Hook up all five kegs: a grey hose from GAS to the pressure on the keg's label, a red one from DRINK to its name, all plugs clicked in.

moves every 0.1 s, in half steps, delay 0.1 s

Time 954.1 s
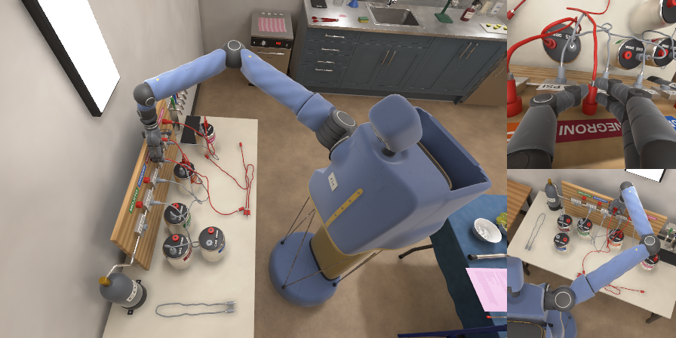C555 R398767448502598480506480402009t500484676i515514678m485517678e491668519

hold
hold
Rt500524488i500482492
Rt500517492i500488495m500485494
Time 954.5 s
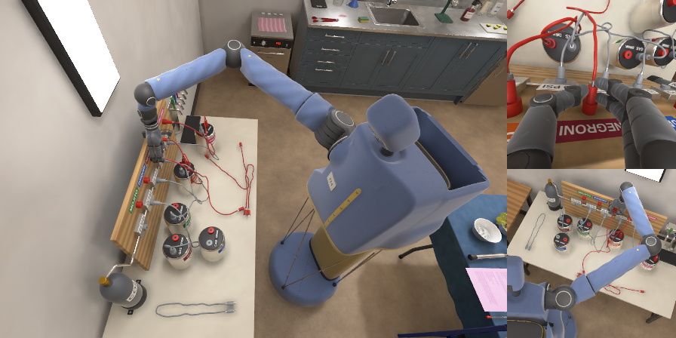C555 R398767448502598480506480402009t500484676i515514678m485517678e492668521

R506496497t500502498i500500499m500497498
Rt500492500i500509500m500506499
Rt500490500i500510500m500507499
Rt500490501i500509501m500507500
Rt500496501i500504501m500503501
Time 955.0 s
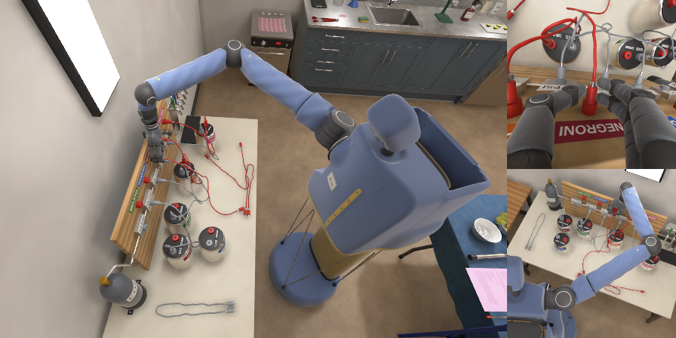C555 R399767448502598480506480402021t500478676i515520677m485521678e492668521

hold
Rt500501500
hold
R503494500
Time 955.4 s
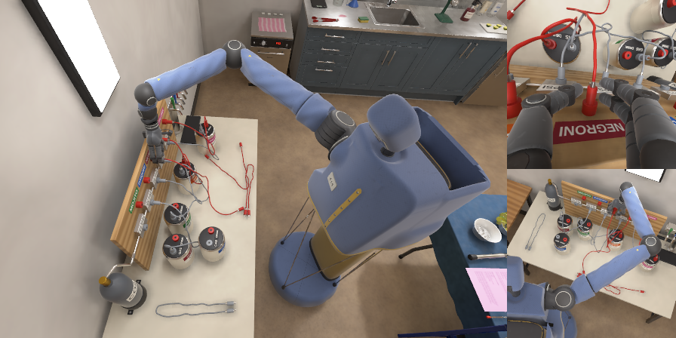C555 R399767448502598480506480402029t500474677i515525678m485525678e492668520

R506488500e499490496
R510480502e503480497
R514468503e506476500
R514462506e507478502
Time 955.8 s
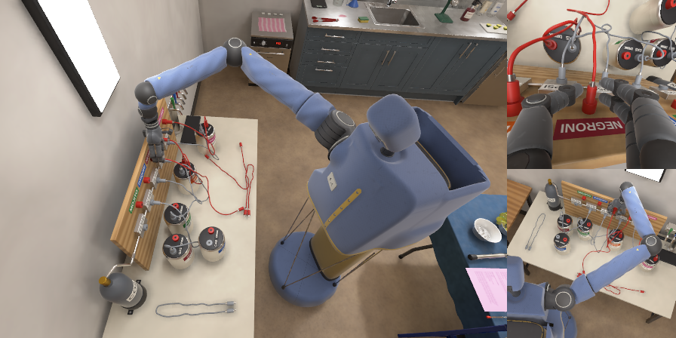C555 R399765449502598480506480402028t500474677i515525678m485524678e493665521

R508470503
hold
hold
hold
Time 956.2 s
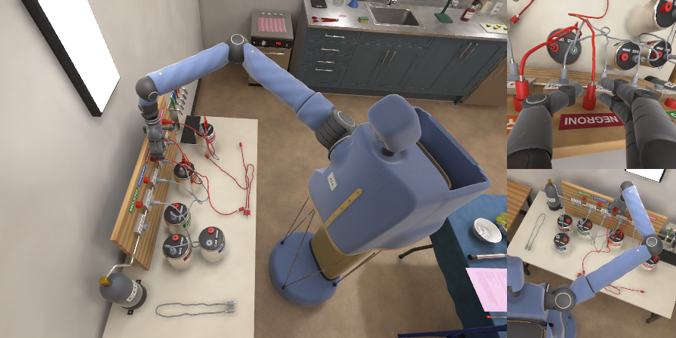C555 R401760450502598480506480402028t500474677i515525678m485524678e494662521

hold
hold
R524488499497480503500
R547484497496460507500
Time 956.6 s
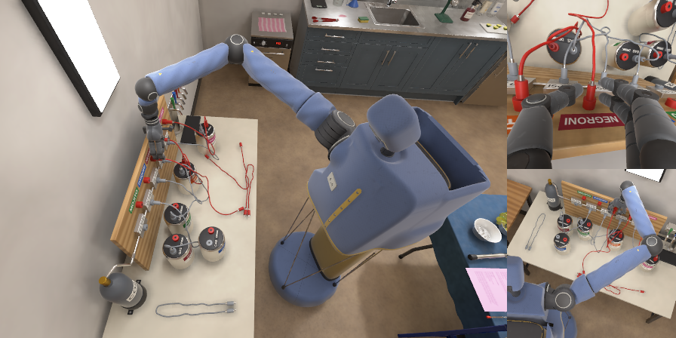C555 R401761450502598480506480402028t500474677i515525678m485524678e494662521

R569488494496444510500
R584496489494434511500e535500536
R596510482494424511500
R605524476494420511500
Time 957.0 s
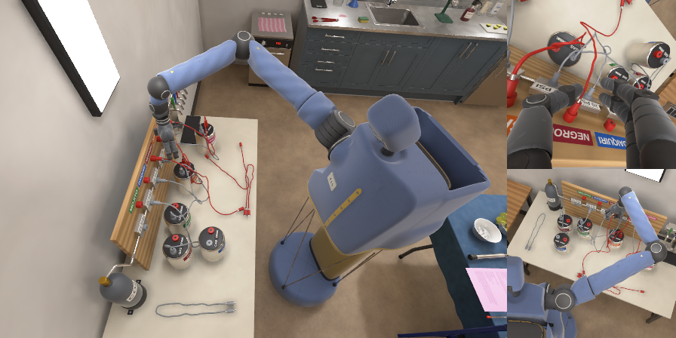C555 R413759449504597478543478412028t500474677i515525678m485524678e501662529

R609536475496420510500
R608542473496422507500
R605550473496424507500e515518519
R604556472496424507500e510514513
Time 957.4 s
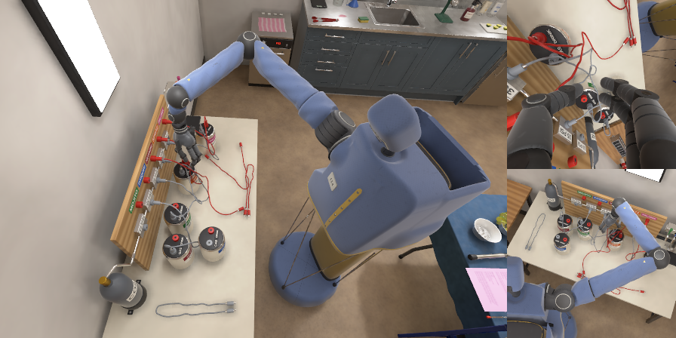C555 R438768443510597479589482458028t500474677i515525678m485524678e507666536

R599562473497426508500e504516507
R594568476497426508500e497516500
R589572477497426508500
R588576479497426508500
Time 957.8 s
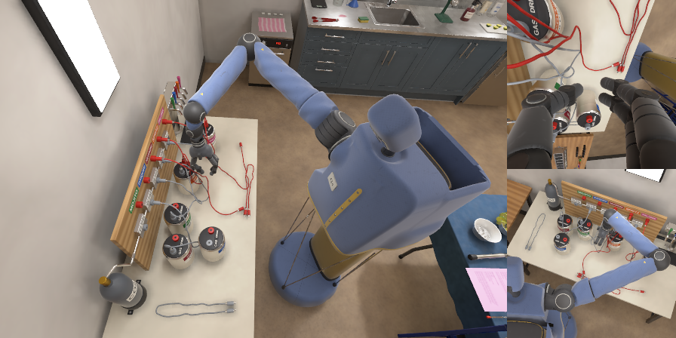C555 R456780439513598483599488505028t500474677i515525678m485524678e508668537

R585578479497428508500
R584582480497428508500e478522483
R581584480497428508500e475520483
R580584481498426510500e469526477
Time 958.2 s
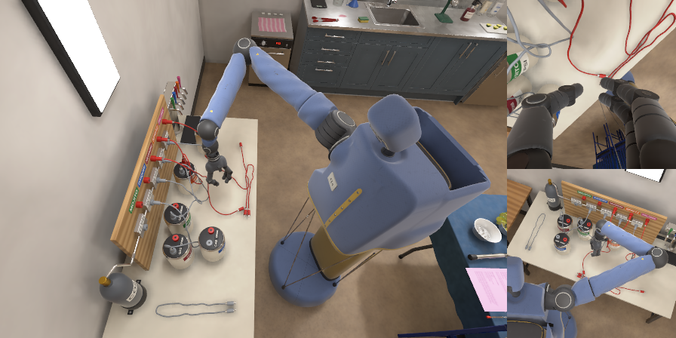C555 R476801434514598491579494562028t500474677i515525678m485524678e504672534

R578586483497426511500e468532473
R575588483497424511500e464534468
R572590483496424510500e462540464
R568588484496424510500
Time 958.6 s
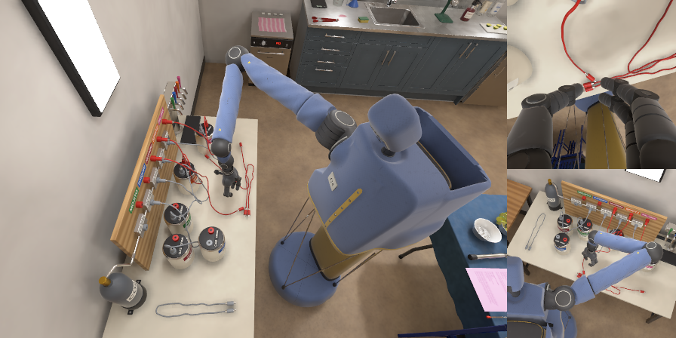C555 R492820431511599497534500594028t500474677i515525678m485524678e496678527

R560584487497428511500
R551578490498434510500
R538570491498440510500e486566486
R527560493497446508500e510578510
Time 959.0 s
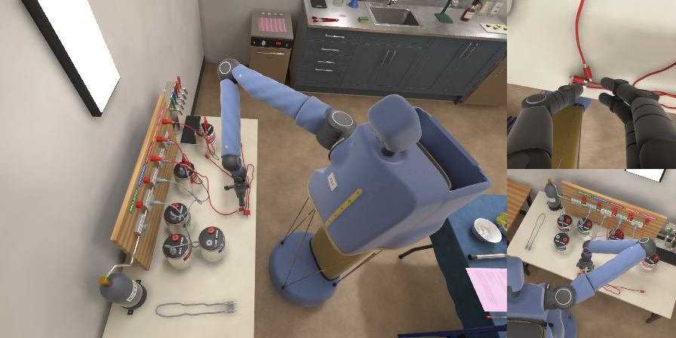C555 R502837429506600500488501599028t500474677i515525678m485524678e487688517

R520550497498454507500e519576523
R513540499498464507500e522564520
R506520497499480504500e517534517
R501504499e514514512
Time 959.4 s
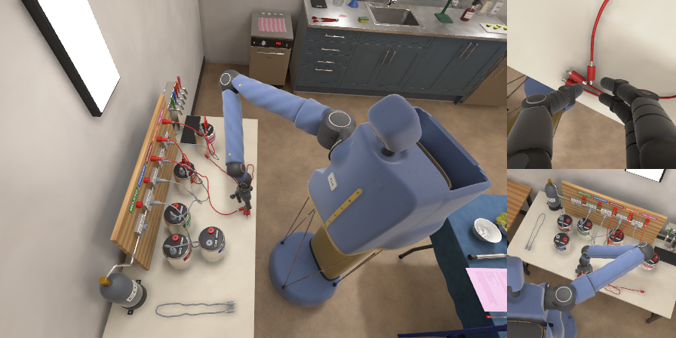C555 R506848428501600500455500589028t500474677i515525678m485524678e488703518

R501498499e508500511
Re507500507
hold
hold
R490510493e508520506
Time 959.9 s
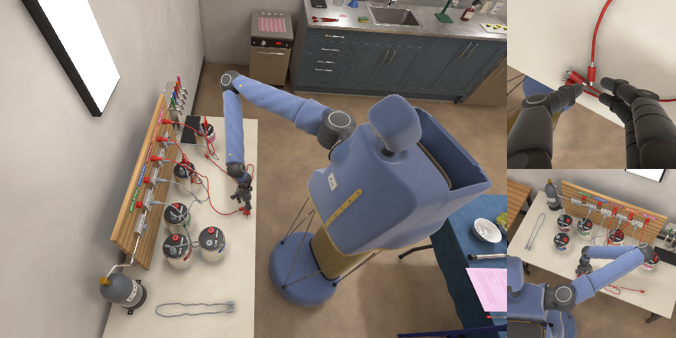C555 R506849428500600500452500588028t500474677i515525678m485524678e488705518

R480522486e508536503
R475528483500498500500e500530497
R475526483e493518490
R486526488
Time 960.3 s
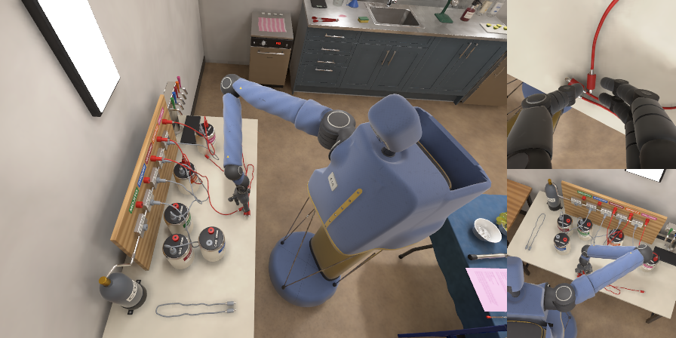C555 R503853426501600500452501588028t500474677i515525678m485524678e488710517

R496524496
R503522500
R503518500
hold
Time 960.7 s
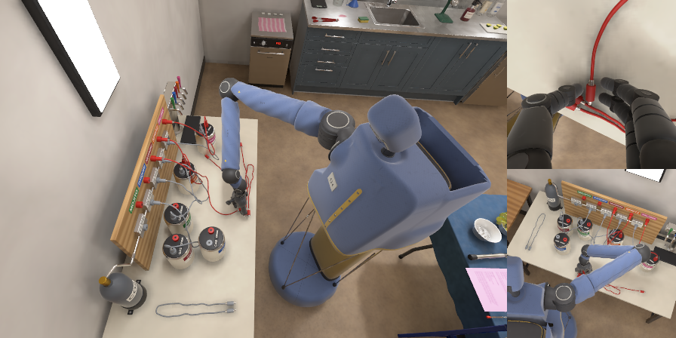C555 R500860424501600500452500587028t500474677i515525678m485524678e487713515

hold
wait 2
R503500497t500505500i500494500m500494500
hold
Rt500505500m500494500
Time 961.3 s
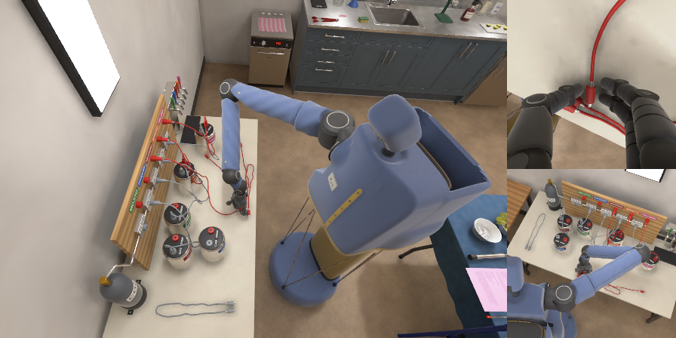C555 R500861424500600500452500588028t500474677i515524678m485524678e487714515

Rt500505500i500494500m500494500
Rt500505500i500495500m500494500
Rt500501500i500495500m500499500
Rt500499500i500494500
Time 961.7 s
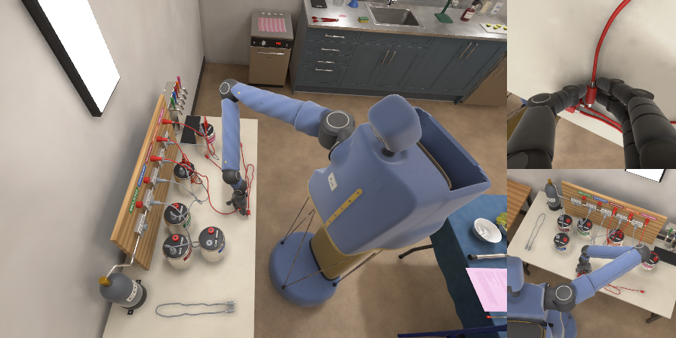C555 R500861424500600500452500588015t500480677i515518678m485518679e487714515

Rt500501499i500499499m500498499
Rt500512496i500494497m500490497
Rt500521491i500488494m500483494
Rt500527487i500481491m500478491
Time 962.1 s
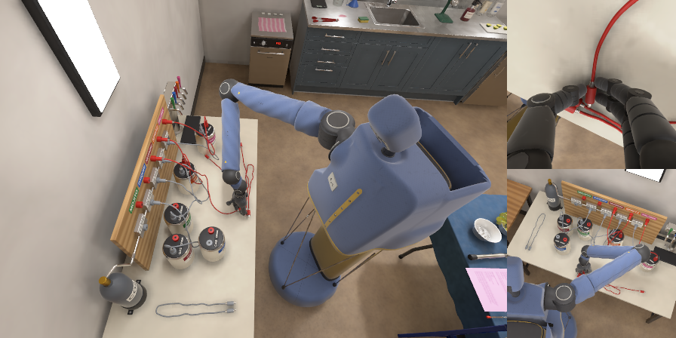C555 R500861424500600500452500587012t500481677i515514678m485517678e487714515

hold
R501500499i500481492
R501502499
R501504499
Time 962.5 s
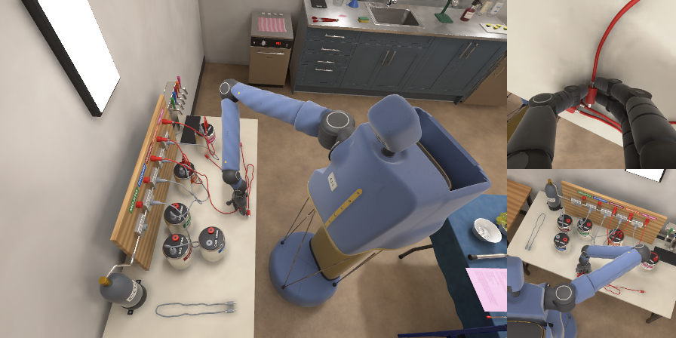C555 R500861424501600500452500587009t500484676i515514677m485517678e487714515

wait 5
R503502500
hold
R501500499
R503498497
R503490497
R503478500
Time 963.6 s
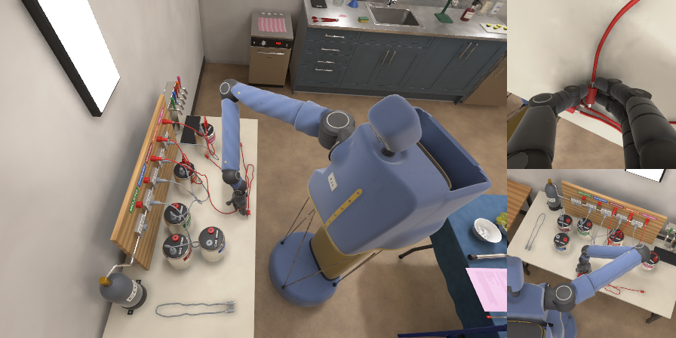C555 R500861424501600500452500588009t500483676i515513677m485516678e487714515

R503460500
R501444499
R501452499
R501474499
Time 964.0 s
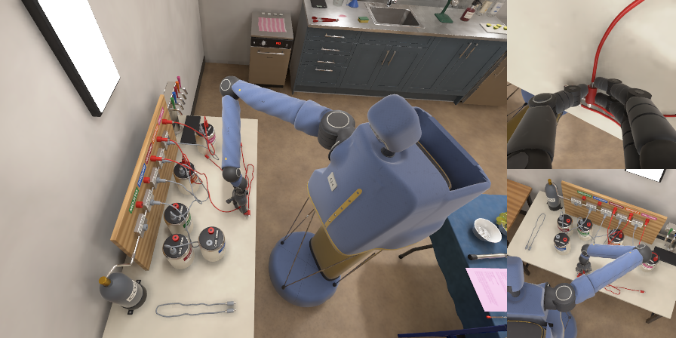C555 R500854424500600499452501588009t500483676i515513678m485517678e488711517

hold
hold
hold
hold
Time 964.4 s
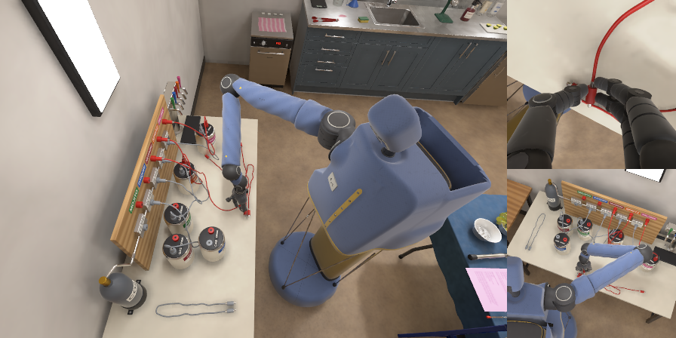C555 R500851424501600500452501588009t500483676i515513678m485517678e488709518

hold
hold
R501498499
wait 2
R499480501497536500500e515486521
R494462503494570497500
R491454506493586496500
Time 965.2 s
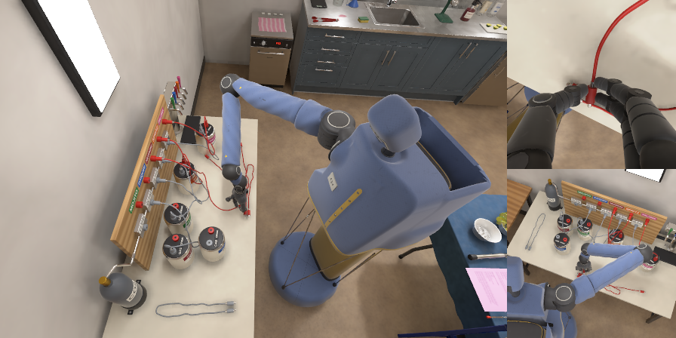C555 R500851424501600500454501589009t500483676i515513678m485517678e489708519

R491454506493588496500
R491454506494588497500e539482546
R491454503493588496500e539480540
R490454501493588493500e539482540
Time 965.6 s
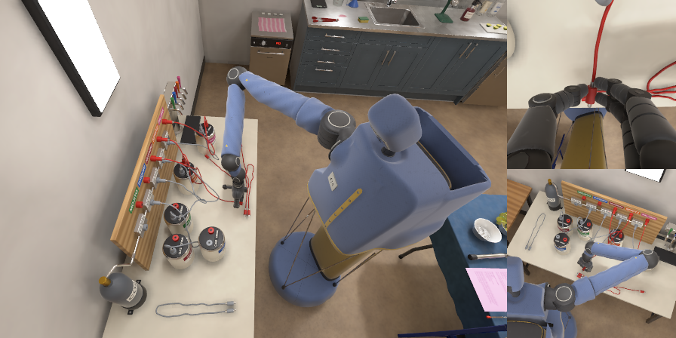C555 R498840426501600493523507597009t500483676i515513678m485517678e497704528

R487454504493588493500e542484543
R489456505493588490500e542486540
R489454505492586486500e543480542
R484452504490586484500
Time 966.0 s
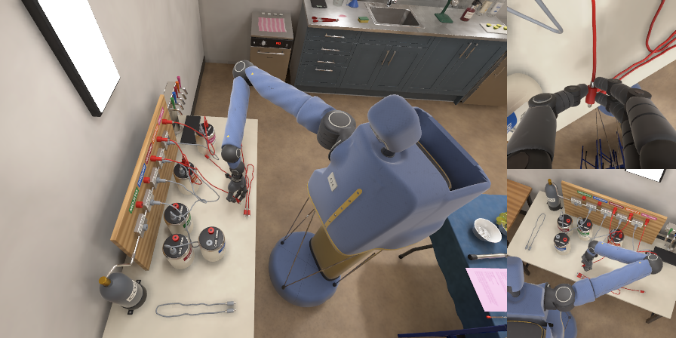C555 R495831427499599487578509562009t500483676i515513678m485517678e504701536

R484454504489586483500
R483456505488584479500
R483456505486582477500
R482456504485582476500
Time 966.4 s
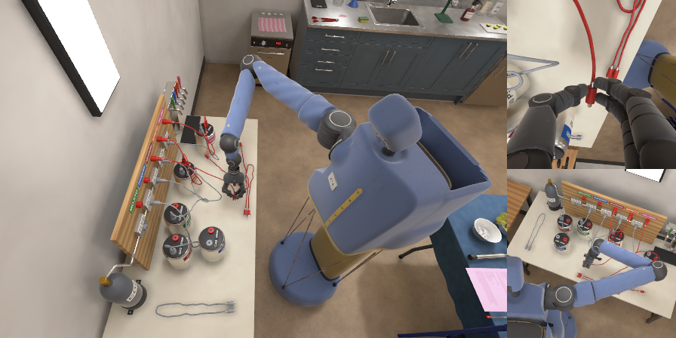C555 R491821428502598478600499504009t500483676i515513678m485517678e514697544

R483456505483582474500
R483456505483580474500
R484456507483580474500
R484458507483580474500
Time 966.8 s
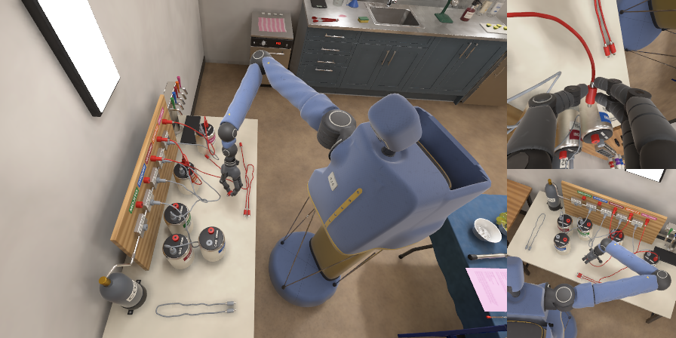C555 R487812429502594466582479448009t500483676i515513678m485517678e526696552

R484460507482580473500
R483460505482580473500
R486460505482580473500
R486460503481580471500
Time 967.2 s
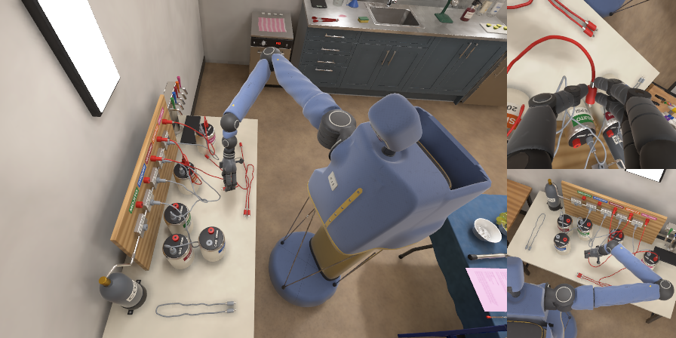C555 R483804430496589454534458416009t500483676i515513678m485517678e539695559

R484462501479578470500
R482462495478578469500
R482462490476576467500
R482460481474576467500
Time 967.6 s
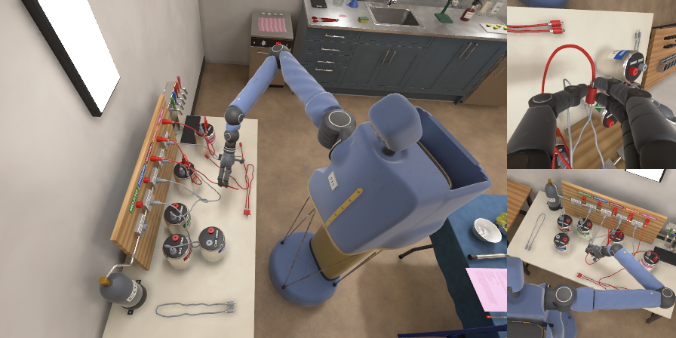C555 R479797431487584448481446418009t500483676i515513678m485517678e549694563

R479460476471576467500e528502509
R478460469469574468500e523504506
R477460461465572470500e514504503
R472460451462570470500
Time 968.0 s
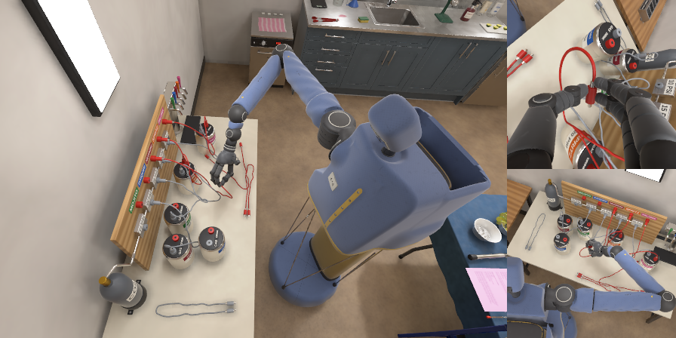C555 R474789427476578442430445455009t500483676i515513678m485517678e553694565

R471464444459568470500
R467466434457566472500
R464472426454564475500
R456482414449560479500e428508469
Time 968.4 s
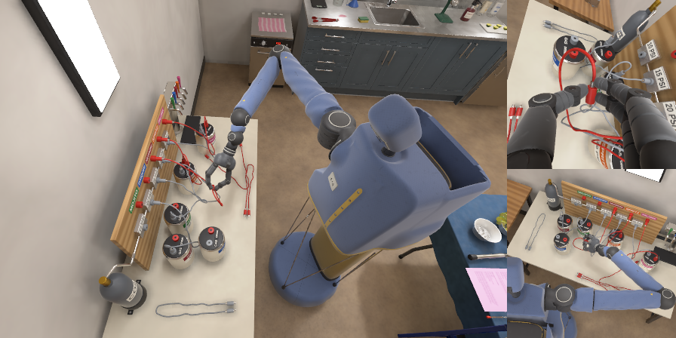C555 R466780414459567438409462518009t500483676i515513678m485517678e548695563

R449492404446552485500e410516459
R446506402448538495500e398528446
R448524409453526503500e396550436
R445532414460518514500e398572426
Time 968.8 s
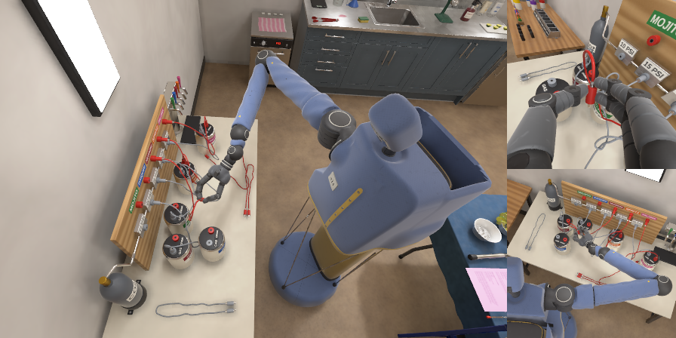C555 R455779395443549434421488560009t500483676i515513678m485517678e528699553

R445542417466512519500e400592414
R445550420470508524500
R446552427473504526500
R449552436477504528500
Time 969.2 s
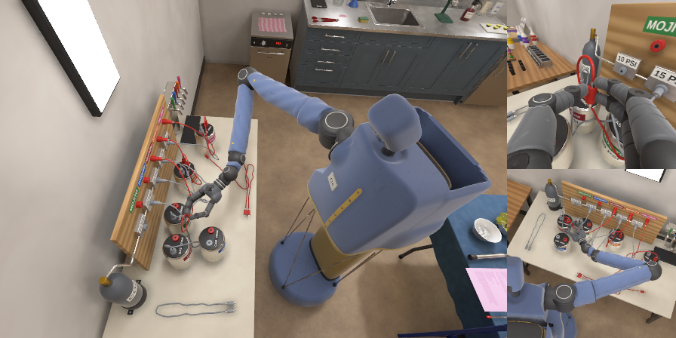C555 R442786377433525430427497569009t500483676i515513678m485517678e507715536

R456548446481504527500e450594414
R465540456485502522500
R472532463490502518500
R482522476493502513500
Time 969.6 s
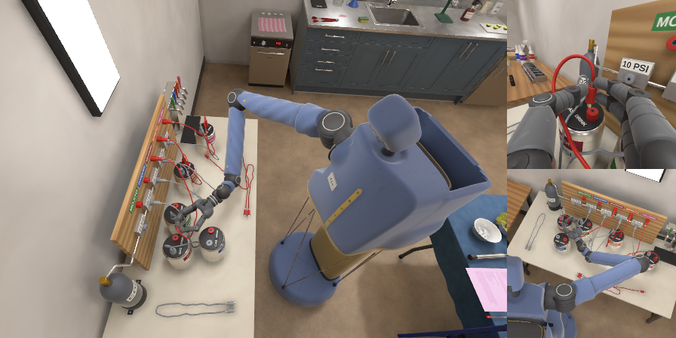C555 R432796365430503429429495570009t500484676i515513678m485517678e496734518

R495510489
hold
hold
hold
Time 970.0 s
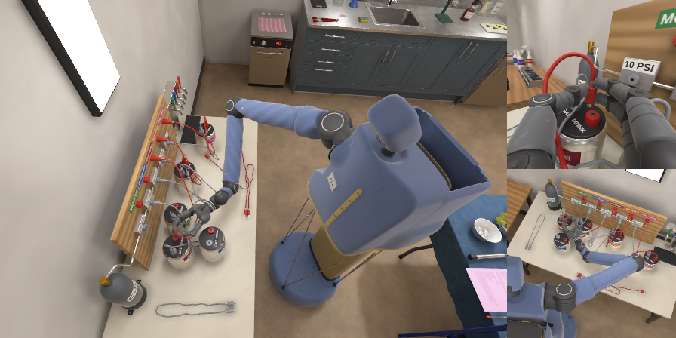C555 R429799362429497429430494571009t500484676i515513678m485517678e495740513

hold
hold
hold
hold
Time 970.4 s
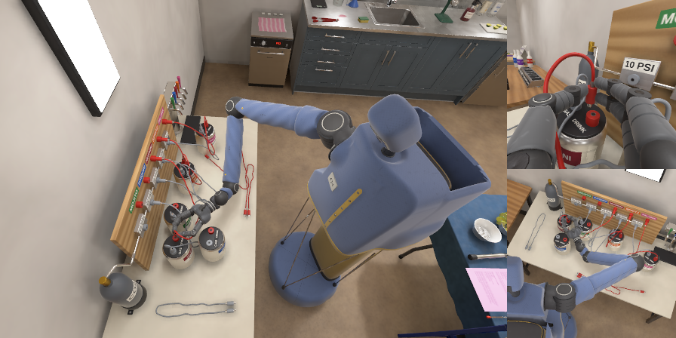C555 R429799362429497429430493571009t500484676i515513678m485517678e495740513

hold
hold
hold
R494508506
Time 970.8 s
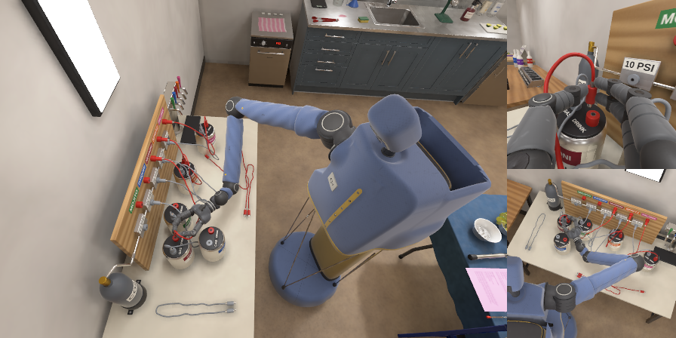C555 R429799362429497429430493571009t500484676i515513678m485517678e495740513

R490516513500500503500
R491518508
R496514501e496504493
R497510494
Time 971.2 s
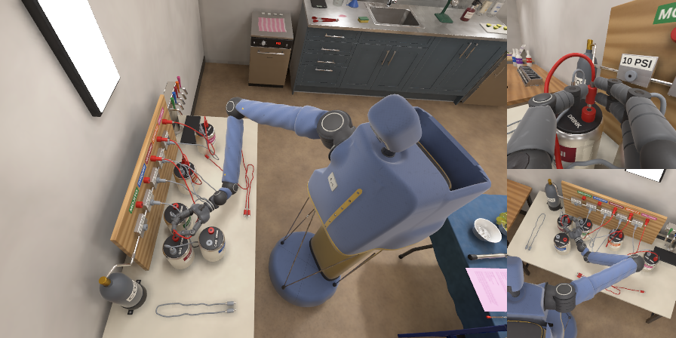C555 R428802364429497429430493571009t500484676i515513678m485517678e495741513

R497506494
R497506494
R497504494
R499504496
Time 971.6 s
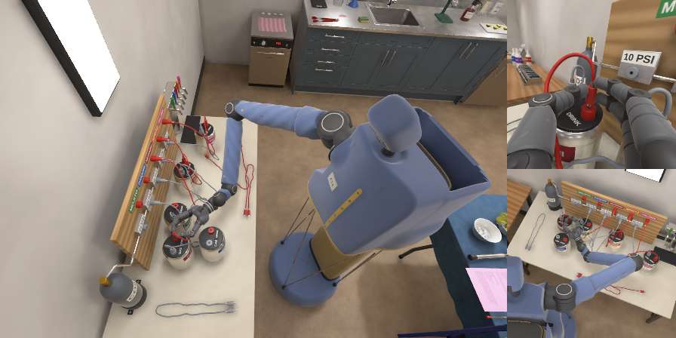C555 R426804363429497429430493571009t500484676i515513678m485517678e494742511

R503504497
R504504499
R503506500
hold
